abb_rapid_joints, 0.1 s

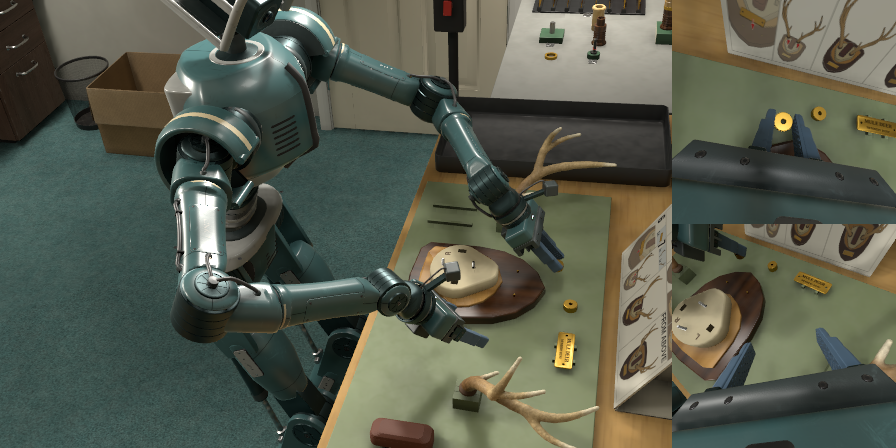R joints 74 69 -99 112 -108 26 4, 484 -216 105, 50 50 -71, 71 -70 0, 86. L joints 64 13 -82 75 -151 69 71, 617 28 73, 63 1 -78, 1 -100 0, 24. Torso joints 424. Base. Camera 682 -1246 1118, -30 75 -60, 95 30 -10
T_ROB_R: MoveAbsJ [74.1,68.8,-99.3,112.4,-107.9,25.6,3.5], vmax, fine, tool0;
T_ROB_R: g_MoveTo 85.8;
T_ROB_L: MoveAbsJ [64.0,13.1,-82.0,75.3,-151.5,68.9,70.5], vmax, fine, tool0;
T_ROB_L: g_MoveTo 24.2;
Set_torso [423.6];
Set_base [0.0,0.0,0.0];

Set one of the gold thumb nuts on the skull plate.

T_ROB_R: MoveAbsJ [74.1,68.8,-99.3,112.4,-108.0,25.6,3.6], vmax, fine, tool0;
T_ROB_L: MoveAbsJ [63.4,14.9,-82.2,87.7,-153.1,78.7,76.2], vmax, fine, tool0;
T_ROB_L: g_MoveTo 0.0;
